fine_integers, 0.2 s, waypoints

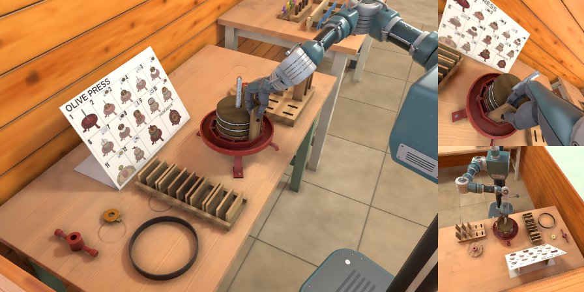R 490 130 195, 2 1 -100, 100 1 2, 6, tips 14 36 124, 23 58 125, 7 58 126, -10 43 56, -22 42 51. Base. Camera -67 821 838, 54 -52 -67, -69 -73 1
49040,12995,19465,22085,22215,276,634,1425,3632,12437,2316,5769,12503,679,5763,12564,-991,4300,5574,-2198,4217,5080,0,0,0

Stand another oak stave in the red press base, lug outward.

49004,13016,19298,22079,22221,281,749,1429,3514,12437,2288,5925,12498,679,5863,12564,-1021,4239,5593,-2149,4179,5079,-1,-8,1
